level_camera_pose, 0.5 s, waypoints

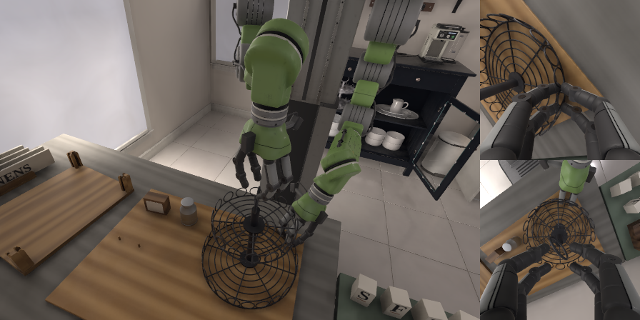R 59 336 378, 0 100 0, 64 0 -77, 30, tips 18 -23 146, 18 23 146, -18 23 146, -18 -23 146. L 172 582 434, -38 91 -18, 82 42 39, 0, tips 19 8 145, 18 -6 146, -18 -6 146, -18 8 146. Base. Camera 614, 3 59 81, 100 -6 0
R515584344500600500564500423030t500500500i500500500m500500500r500500500 L543645359462591482582542539000t500500500i500500500m500500500r500500500 B500500500

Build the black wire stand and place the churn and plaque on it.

R515584344500600500596500529030t500501500 Lt499488494i501524484m501524485r501480490
